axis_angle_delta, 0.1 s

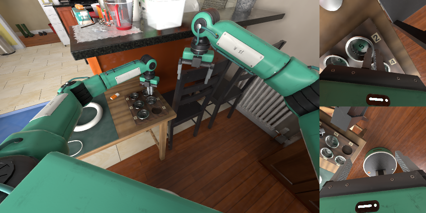R 613 17 251, 0 0 -100, 0 -100 0, 110. L 695 261 39, 0 0 -100, -5 -100 0, 6. Camera 132 25 560, 65 20 -74, 29 -96 0

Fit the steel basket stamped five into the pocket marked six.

right rotation: 0.76 -0.65 -0.03 0.1
left position: 0.0 0.0 0.7; rotation: -0.63 -0.74 -0.23 0.1; gripper: 0.0
